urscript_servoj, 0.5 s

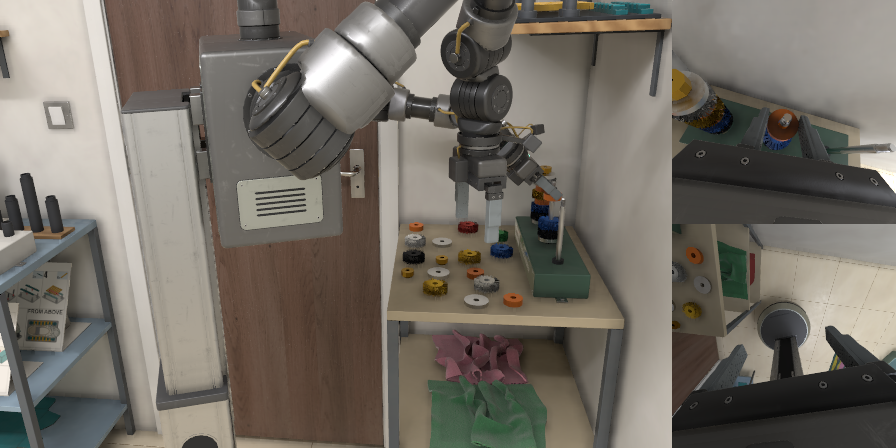R joints 134 0 -134 130 -32 12 -152, 377 -89 298, 0 0 -100, 0 -100 0, 110. L joints 68 42 -78 76 -33 -22 -91, 755 309 193, 72 -20 -67, -27 -96 0, 41. Torso joints 884. Base. Camera -36 -998 670, 18 92 -35, 98 -20 -4
servoj([2.3402, 0.0059, -2.3331, 2.2715, -0.5644, 0.2157, -2.6488]) # right
rq_move(0) # right
servoj([1.1908, 0.7351, -1.3534, 1.3250, -0.5829, -0.3770, -1.5899]) # left
rq_move(161) # left
set_torso([0.884])
set_base([0.000, 0.000, 0.0000])

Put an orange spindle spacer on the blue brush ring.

servoj([1.1106, 0.6948, -1.3829, 1.2301, -0.4598, -0.3369, -1.6633]) # left
rq_move(133) # left
